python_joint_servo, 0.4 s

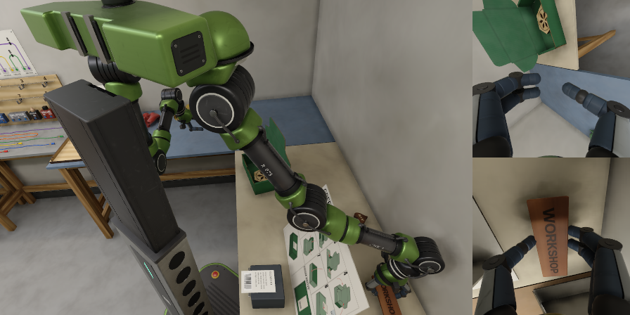R joints 65 26 49 -6 -107 -12, 275 -655 46, 8 -9 -99, 59 -80 12, 47, tips 0 -32 145, 12 32 146, -12 32 146. L joints 31 -10 125 6 -101 -90, 439 303 261, 50 -53 -68, -20 69 -69, 30, tips 0 24 130, 12 -23 130, -12 -23 130. Torso joints 833. Base. Camera -289 -604 992, 55 54 -63, 64 -76 -10
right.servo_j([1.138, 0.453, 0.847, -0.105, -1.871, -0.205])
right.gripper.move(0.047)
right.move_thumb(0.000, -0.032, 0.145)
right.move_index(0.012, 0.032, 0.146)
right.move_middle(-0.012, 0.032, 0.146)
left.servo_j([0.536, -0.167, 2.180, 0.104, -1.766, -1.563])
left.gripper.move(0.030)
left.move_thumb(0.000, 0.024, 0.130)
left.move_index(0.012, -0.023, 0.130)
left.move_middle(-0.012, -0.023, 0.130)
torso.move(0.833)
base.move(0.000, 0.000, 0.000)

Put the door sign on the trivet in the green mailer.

right.servo_j([1.169, 0.250, 1.310, -0.041, -1.864, -0.248])
right.gripper.move(0.032)
right.move_thumb(0.000, -0.018, 0.142)
right.move_index(0.012, 0.019, 0.144)
right.move_middle(-0.012, 0.020, 0.144)
left.servo_j([0.537, -0.167, 2.180, 0.105, -1.767, -1.564])
left.move_index(0.012, -0.022, 0.130)
left.move_middle(-0.012, -0.022, 0.130)
